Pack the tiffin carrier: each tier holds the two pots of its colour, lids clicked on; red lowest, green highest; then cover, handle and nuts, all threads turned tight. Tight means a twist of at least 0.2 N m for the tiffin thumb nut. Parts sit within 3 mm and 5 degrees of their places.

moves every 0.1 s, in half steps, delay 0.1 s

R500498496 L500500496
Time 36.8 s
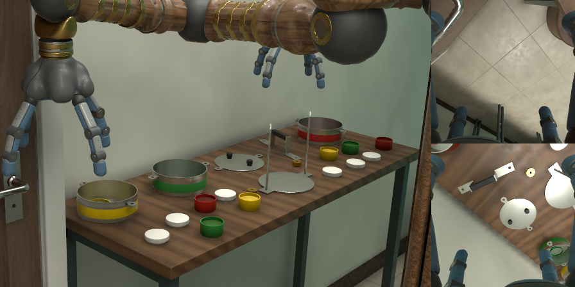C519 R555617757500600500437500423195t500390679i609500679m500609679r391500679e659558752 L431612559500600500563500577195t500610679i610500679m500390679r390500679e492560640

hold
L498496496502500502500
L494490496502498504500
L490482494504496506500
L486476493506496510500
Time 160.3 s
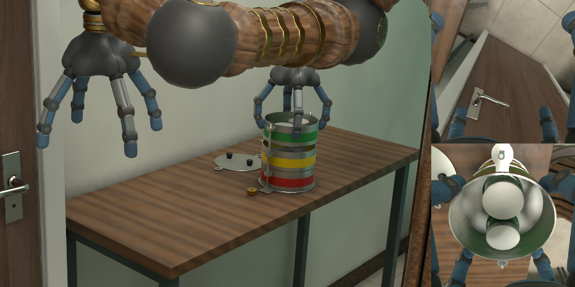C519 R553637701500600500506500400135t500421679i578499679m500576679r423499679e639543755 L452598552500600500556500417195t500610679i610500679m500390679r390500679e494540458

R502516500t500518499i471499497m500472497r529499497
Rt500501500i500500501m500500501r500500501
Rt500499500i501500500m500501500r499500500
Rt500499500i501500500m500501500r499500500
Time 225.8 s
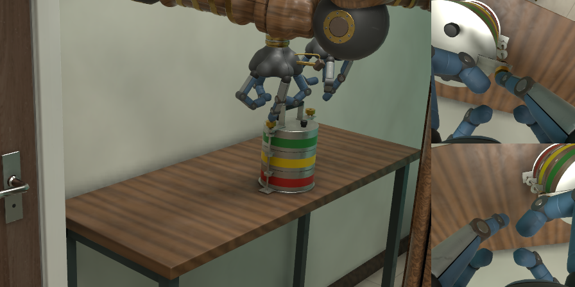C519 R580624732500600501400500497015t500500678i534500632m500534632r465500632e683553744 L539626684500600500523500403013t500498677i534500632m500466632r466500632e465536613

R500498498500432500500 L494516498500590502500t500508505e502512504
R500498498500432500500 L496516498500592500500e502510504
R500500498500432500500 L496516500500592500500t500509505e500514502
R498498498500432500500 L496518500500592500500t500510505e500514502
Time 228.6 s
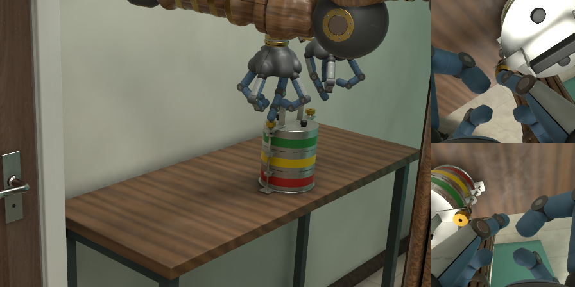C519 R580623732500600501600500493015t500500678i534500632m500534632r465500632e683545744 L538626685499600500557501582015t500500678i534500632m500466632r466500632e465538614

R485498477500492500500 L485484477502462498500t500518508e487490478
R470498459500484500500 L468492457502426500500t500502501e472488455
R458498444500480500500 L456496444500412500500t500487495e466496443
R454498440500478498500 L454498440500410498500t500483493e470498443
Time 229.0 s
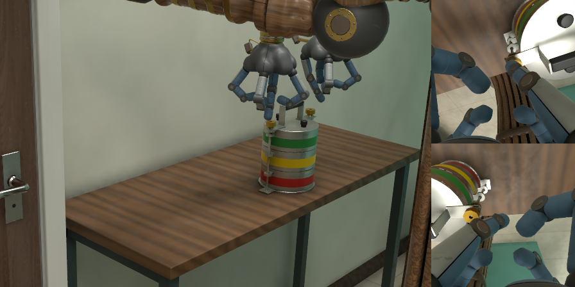C519 R575624727500600500600500502015t500500678i534500632m500534632r465500632e679545746 L534624679499600500523500597032t500517686i534500632m500466632r466500632e462535608

R462502451500482500500 L464498451500410500500t500487494e474494451
R477510467500488500500 L477502467500412500500e485498469
R489520484500494500500 L491500486498414500500t500498499e496498490
R496526496500504502500 L500498496498416500500e500498500
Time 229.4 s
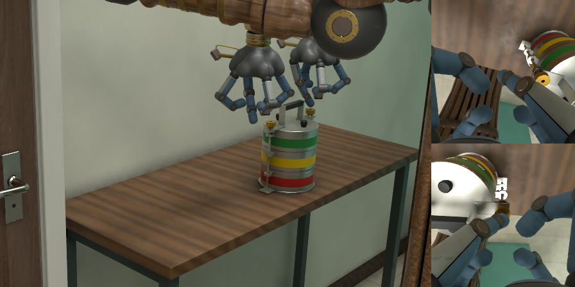C519 R568625718500600501599499514015t500500678i534500632m500534632r465500632e667546751 L526624670500600501455499589016t500501679i534500632m500466632r466500632e456534597

R500518498498540502500 L502498498500420500500
R504514500498576500500 L502500498500426500500e498502498
R504514500500592498500 L500500498500428500500
R506512498500596498500t500495503 L500500498500428500500e500496500
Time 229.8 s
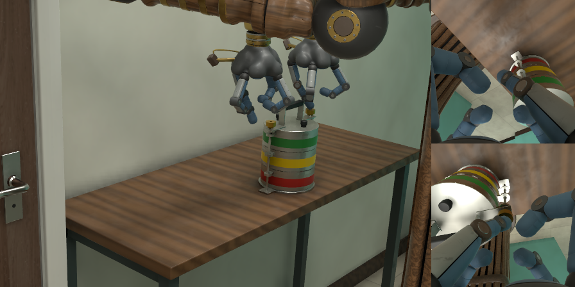C519 R567627718499600500597501475010t500504676i534500632m500534632r465500632e666550751 L527624670500600500412500548015t500500679i534500632m500466632r466500632e456534596

R506512498500596500500t500495504 L500500498500428500500
R506512496500596500500t500494504e500526498 L502498498500430500500
R506512496500596500500t500493505e496522498 L502498496500430500500
R506514496498596498500t500491505e498526498 L500498496500428500500
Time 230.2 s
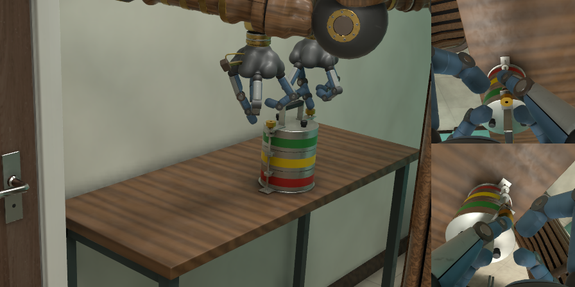C519 R567627719499600501548501412009t500505676i534500632m500534632r465500632e667554750 L527624670500600500401500487015t500500679i534500632m500466632r466500632e456533597

R506514494498596498500e500530498 L500500498500428500500
R504514494500596500500t500488506e502530498 L500500498500428500500
R504514494500594500500t500492504e498532496 L500498498500428500500
R504514494498594500500t500490505e500530496 L500498498500428500500
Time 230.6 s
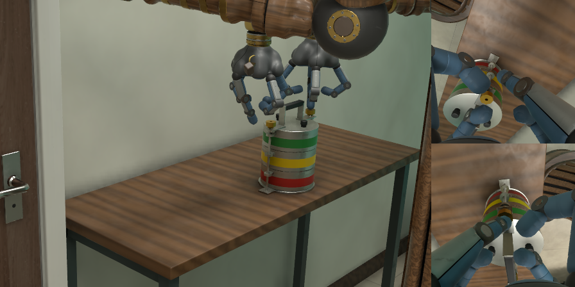C519 R568626718499600501485501401010t500504677i534500632m500534632r465500632e667557750 L527624670500600500419500442015t500500679i534500632m500466632r466500632e456533597

R504514494498596500500t500490505 L500500498500430500500
R502514494500596500500t500488506 L500500496500430500500e498502498
R502514494500596500500t500487507 L500498496502428500500
R500514494498596500500 L500500496502428500500e502496502
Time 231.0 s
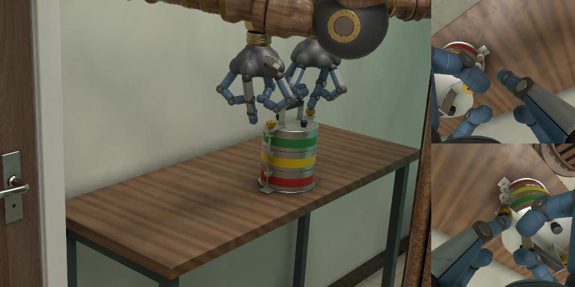C519 R568626718499600501418500443011t500503677i534500632m500534632r465500632e668564749 L527624670499600500468500405015t500500679i534500632m500466632r466500632e456532597

R500516494498594500500t500486507 L500500498500428500500
R502516494500594500500t500487506 L500498500500428500500e498498498
R502516494500596500500 L500500498500430498500
R500516494498596500500t500485507e494534494 L498500498500430500500e498496500
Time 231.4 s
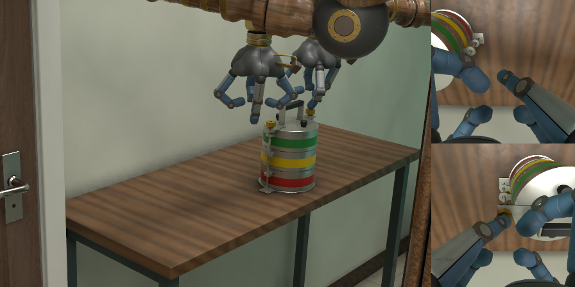C519 R569626718499600501400499503011t500503677i534500632m500534632r465500632e667568748 L527624670500600500517500401015t500500679i534500632m500466632r466500632e457532597

R498516496498596500500t500484508e492532492 L498498498500428500500
R498516496498596500500t500483508e492538490 L502498498500428500500
R498516496500594500500t500483508e490540490 L500500498502428500500
R498516496500594500500e494536492 L500500498502430500500
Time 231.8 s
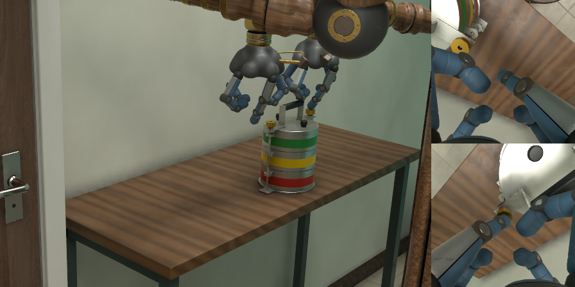C519 R568626717500600501428499569012t500502677i534500632m500534632r465500632e666574747 L527624670500600500566500425015t500500679i534500632m500466632r466500632e457531597

R498516496498596500500 L500498498500430500500
R498516496498596500500 L500498498500428500500
R498516496500596500500t500484508 L500498498500428500500e500496500
R498516496500596500500 L500500498502428500500
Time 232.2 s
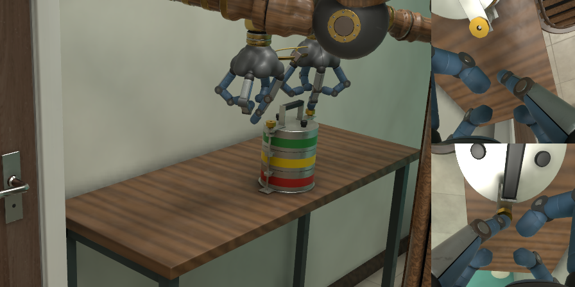C519 R568626717500600501493499600012t500502677i534500632m500534632r465500632e665581745 L527624670499600500596500472015t500500679i534500632m500466632r466500632e457531597

R498516498500594502500e495542484 L500500498502428500500e500496498
R498516498500594502500t500482509e497540484 L500500496500430498500
R500516498500594500500t500481509e495542484 L500498498500432500500
R500516500500564500500e496532488 L500500498500454500500
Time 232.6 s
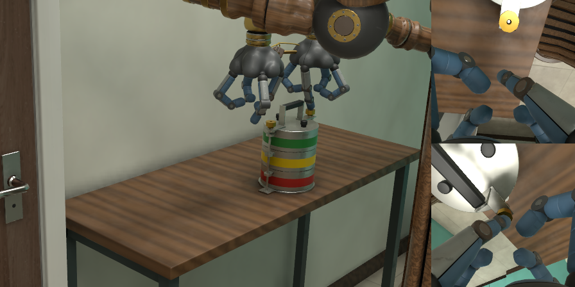C519 R568626717500600501561499580012t500502677i534500632m500534632r465500632e663588743 L527624670500600500596500526015t500500679i534500632m500466632r466500632e457529597

R500516498500524500500t500480509 L500500498500482500500
Rt500479509
hold
Rt500479509
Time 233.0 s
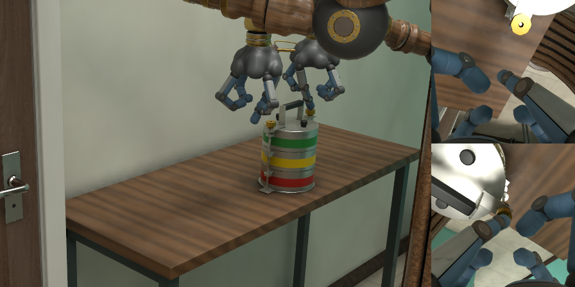C519 R568626717500600501575499566013t500501677i534500632m500534632r465500632e662591742 L527624670500600500592500540015t500500679i534500632m500466632r466500632e457529597

R500502498t500481509e506482506
R504484500t500482509e511448518 L502498500500502500500
R514482511500478500500t500482508e533414523 L515498513
R529490529498450500500t500494502e561384518 L529498529502502500500
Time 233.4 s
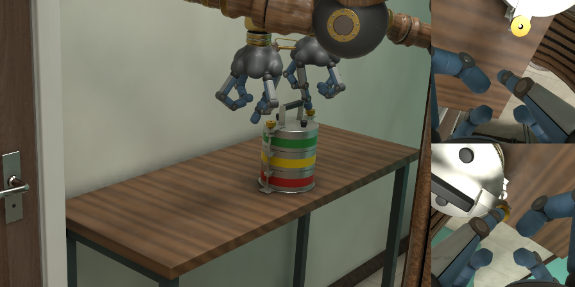C519 R568624718500600501573499568028t500486685i534500632m500534632r465500632e663585744 L527624671500600500592500539015t500500679i534500632m500466632r466500632e457529597

R544494546498438502500t500505498e580368505 L542498544502504500500
R550498554500436502500t500515494e578400491 L548500552500504500500
R544498546500432500500t500514494e553456484 L542502544500504500500
R529498533500428500500t500511495e533480487 L527506529
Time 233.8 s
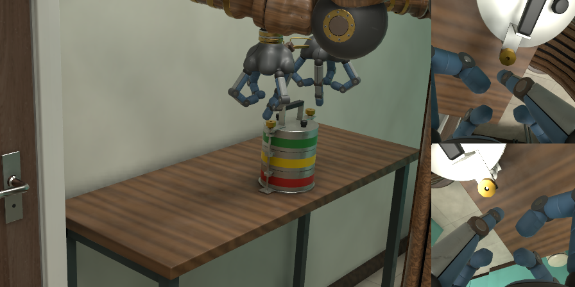C519 R577624729500600501534499594022t500492683i534500632m500534632r465500632e678561745 L536624682500600499593500537015t500500679i534500632m500466632r466500632e463530609

R513498516500422500500e518486493 L513518514
R502498502500416500500e504486500 L504528502502504500500
R500498498502420500500 L500522496502534500500
R500498498502426500500 L496518494500570500500e500514502
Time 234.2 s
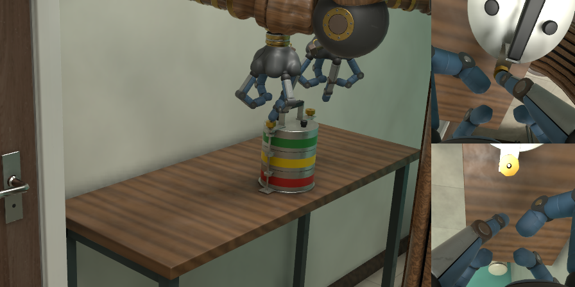C519 R580624732500600500473500596015t500500679i534500632m500534632r465500632e683557743 L540626685500600500595500532012t500497677i534500632m500466632r466500632e466532614

R498498498500428500500 L494518494498590502500e500508502
R498500498500428498500 L494518494500596502500t500505502e498512500
R500500498500428498500 L492516494500596500500e500514502
R500498498500428500500 L492516494500594500500t500508504e500516502
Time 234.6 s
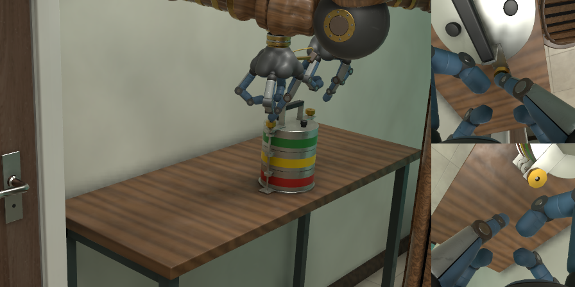C519 R580624732500600500426500567014t500500679i534500632m500534632r465500632e683555744 L540627685500600501594500465010t500495676i534500632m500466632r466500632e466533614

R500500498500430500500 L494516494500594502500t500507504e500514502
R500498498500430500500 L494516496498594502500e498512500
R500498498500430500500 L494516496498594502500e498512500
R500498500502432500500 L494516498500592500500t500507504e500512502
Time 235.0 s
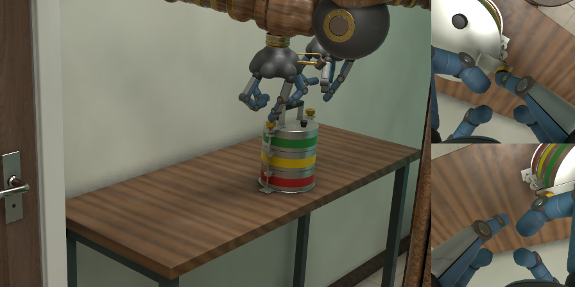C519 R580624732500600500402500518014t500500679i534500632m500534632r465500632e683553744 L539627684500600500547500412011t500496676i534500632m500466632r466500632e466534613

R498498500502432500500 L494516498500590500500t500508505e500512502
R498500498500432500500 L494516498500590502500e500512502
R500500498500432498500 L494516500500592502500t500509505e502510504
R502498498500430500500 L494518500498592502500t500511506e502512506
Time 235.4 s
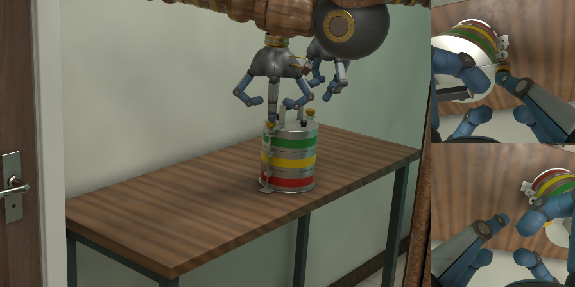C519 R580624732500600500406500465014t500500679i534500632m500534632r465500632e683551744 L539626684500600501479501402011t500496677i534500632m500466632r466500632e465534613

R500498498500430500500 L494518500500592502500t500511506e504514508
R500500498500432500500 L494518500500592502500t500512506e500510502
R498500498500432500500 L494518500500590502500t500511505e500512502
R498498498500432500500 L496518502500590502500e502516506
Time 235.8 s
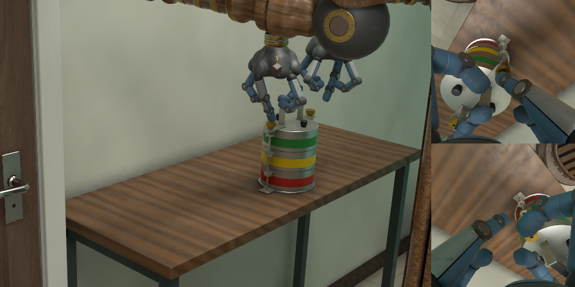C519 R580624732500600500437500422014t500500679i534500632m500534632r465500632e683549744 L539626684500600500421500439011t500497677i534500632m500466632r466500632e465535613

R500498498502432500500 L496518502500592500500t500513507e502514506
R502500500502432500500 L498518504502592500500t500514507e500510502
R502500500500432500500 L498518504502590500500e502510504
R500498498500432500500 L500518504502590502500t500516508e502510504
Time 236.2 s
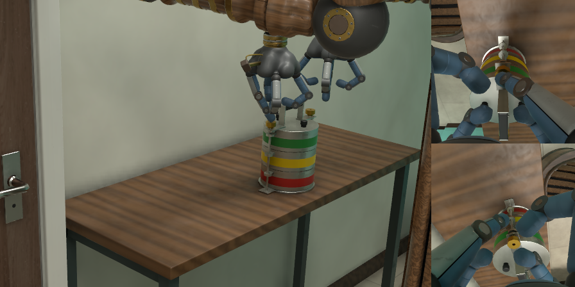C519 R580624732500600500493500400014t500500679i534500632m500534632r465500632e683547744 L538627684500600500401500513011t500496677i534500632m500466632r466500632e465535613

R500498498500430500500 L502518504502592502500e502514506
R500500498500428500500 L502516502502594500500t500518509e500512502
R500498500500428500500 L502518502500596500500t500517508e500510502
R500498498500430500500 L504518502500596500500e502516506
